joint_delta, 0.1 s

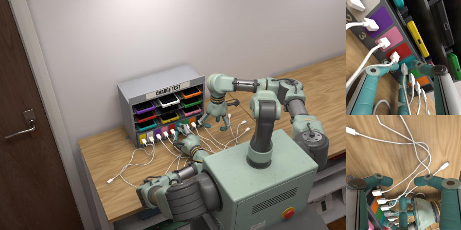R joints 80 33 -82 92 118 -113 -43, 534 -169 82, 0 0 -100, -75 66 0, 48, tips 0 -32 133, 28 16 133, -28 16 132. L joints 45 8 -85 87 -14 -94 -61, 612 -31 49, 100 0 -7, 7 -4 100, 28, tips 0 28 147, 17 -11 146, -15 -11 146. Torso joints 392. Base. Camera -544 495 1253, 69 -29 -66, -42 -91 -3

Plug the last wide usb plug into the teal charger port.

R485579503515485523530501t500500500i500500500m500500500 L474511522596553431456596t500538498i550474496m449474496
